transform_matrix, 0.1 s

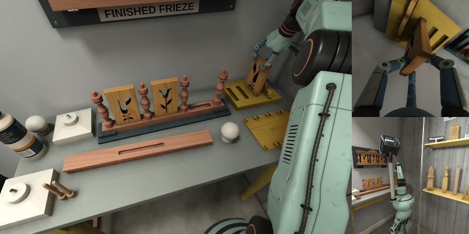R 581 -379 164, 31 0 -95, 2 100 0, 35, tips 0 -13 148, 25 19 147, -25 20 147. Base. Head -17 49. Camera 44 188 560, 63 -19 -75, -29 -96 0
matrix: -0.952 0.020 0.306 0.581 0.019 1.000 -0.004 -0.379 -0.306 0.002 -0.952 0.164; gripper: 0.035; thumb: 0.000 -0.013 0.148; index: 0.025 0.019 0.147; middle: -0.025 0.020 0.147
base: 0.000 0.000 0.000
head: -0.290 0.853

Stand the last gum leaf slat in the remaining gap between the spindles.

matrix: -0.952 0.020 0.306 0.581 0.020 1.000 -0.005 -0.379 -0.306 0.002 -0.952 0.177; gripper: 0.020; thumb: 0.000 0.000 0.141; index: 0.025 0.014 0.146; middle: -0.024 0.014 0.147
